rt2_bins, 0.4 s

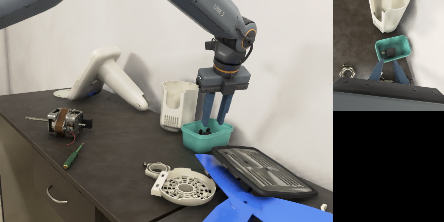R 788 -457 113, 36 4 -93, 33 -94 8, 36. Camera -81 -346 413, 95 3 -31, 5 -100 8

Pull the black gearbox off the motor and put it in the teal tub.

0 107 125 122 125 158 83 184
